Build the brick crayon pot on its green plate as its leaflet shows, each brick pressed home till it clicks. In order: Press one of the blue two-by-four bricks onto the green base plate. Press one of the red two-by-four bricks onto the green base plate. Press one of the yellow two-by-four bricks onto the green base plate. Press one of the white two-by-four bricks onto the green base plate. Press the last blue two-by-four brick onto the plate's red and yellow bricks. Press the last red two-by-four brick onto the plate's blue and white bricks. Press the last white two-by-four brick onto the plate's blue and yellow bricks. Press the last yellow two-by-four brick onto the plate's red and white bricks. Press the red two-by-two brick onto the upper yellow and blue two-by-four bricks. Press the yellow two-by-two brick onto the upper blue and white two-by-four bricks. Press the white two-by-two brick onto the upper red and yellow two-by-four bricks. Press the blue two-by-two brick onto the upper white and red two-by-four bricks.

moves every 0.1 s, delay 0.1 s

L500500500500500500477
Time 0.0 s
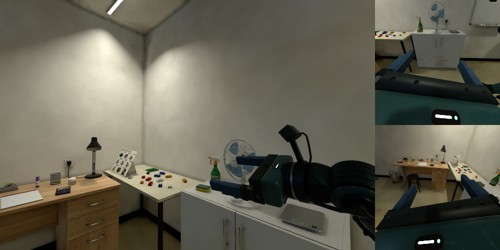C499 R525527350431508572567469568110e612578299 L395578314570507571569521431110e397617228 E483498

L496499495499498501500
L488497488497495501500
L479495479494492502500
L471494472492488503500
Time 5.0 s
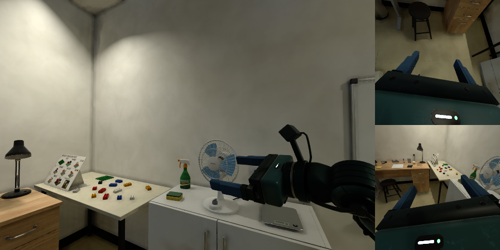C499 R525527350431508572567469568110e611578299 L355573272445567551568500573087e376592198 E483498

B564537446
B565537445
B566538444
B566538444
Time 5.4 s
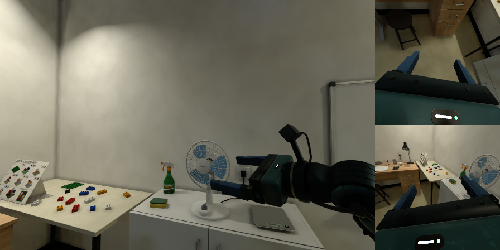C499 R525527350431508572567469568110e611578299 L355573272445567550568500573087e376592198 E483498

B565538445
B564537446
B563537446
B562536447
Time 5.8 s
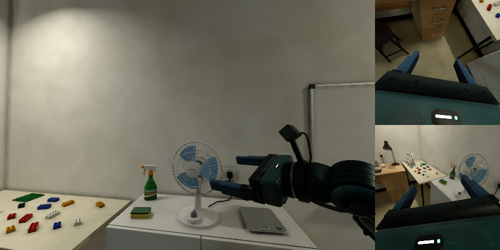C499 R525527350431508572567469568110e611578299 L355573272445567550568500573087e376592198 E483498

B560535449
B557534452
B554532454
B551530456
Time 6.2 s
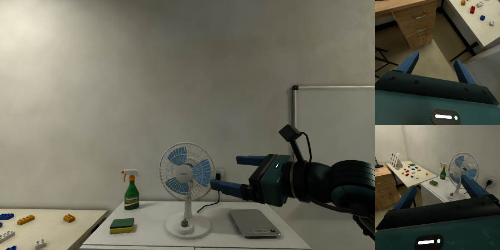C499 R525527350431508572567469568110e611578299 L355573272445567550568500573087e377592197 E483498

B548529459
B544527462
B540524466
B536521469
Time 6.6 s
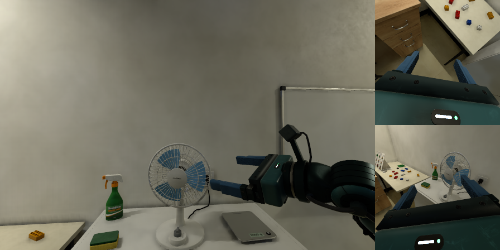C499 R525527350431508572567469568110e612578299 L355573272445567550568500573087e380592193 E483498

B532519473
B527517477
B521514482
B516511486
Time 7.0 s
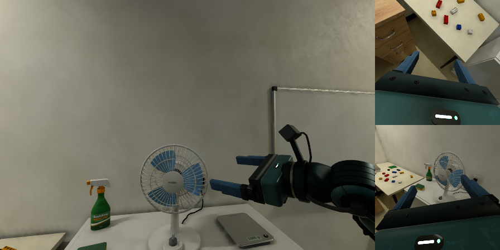C499 R525527350431508572567469568110e612578299 L355573272445567550568500573087e379592194 E483498

B511507490
B507504494
hold
B500502499
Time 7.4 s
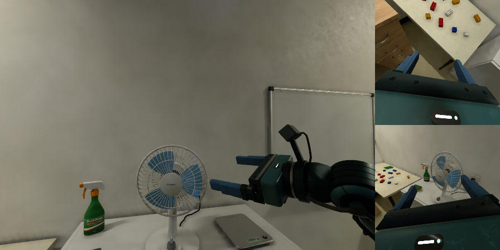C499 R525527350431508572567469568110e612578299 L355573272445567550568500573087e380592193 E483498

B499504497
B500506495
B500508494
B500510493
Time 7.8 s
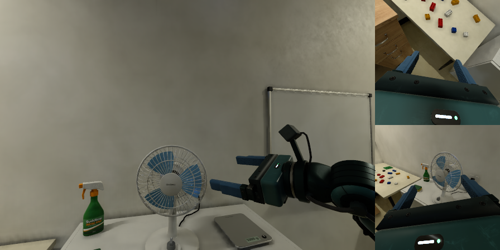C499 R525527350431508572567469568110e612578298 L355573272445567551568500573087e379592193 E483498

B500512491
B500514489
B500516488
B500518487
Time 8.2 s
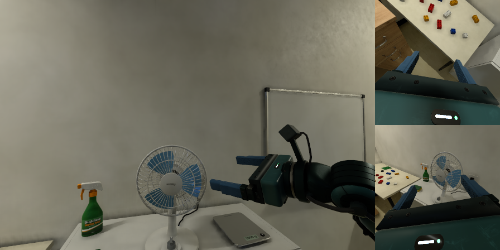C499 R525527350431508572567469568110e612578298 L355573272445567550568500573087e379592193 E483498

B500520485
B500522483
B500524482
B500526481
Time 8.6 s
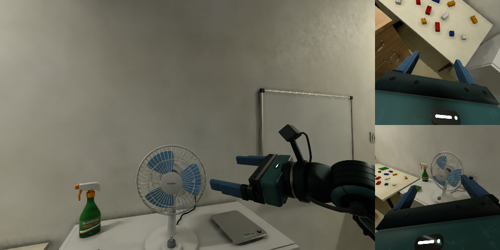C499 R525527350431508572567469568110e612578297 L355573272445567551568500573087e378592194 E483498

B499527480
B499529479
B500530477
B500532476
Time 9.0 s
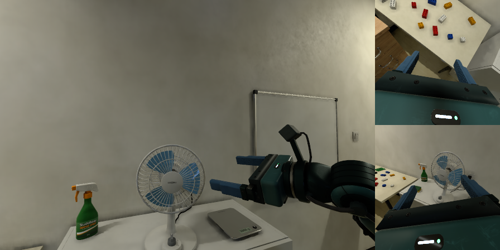C499 R525527350431508572567469568110e611578297 L355573272445567551568500573087e378592194 E483498

B500533475
B500535474
B500536473
B500537473
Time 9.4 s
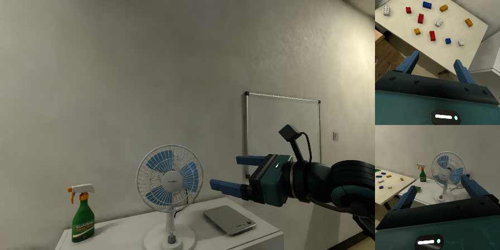C499 R525527350431508572567469568110e611578297 L355573272445567550568500573087e378592194 E483498

B500537472
B501539471
B501540470
B500540470
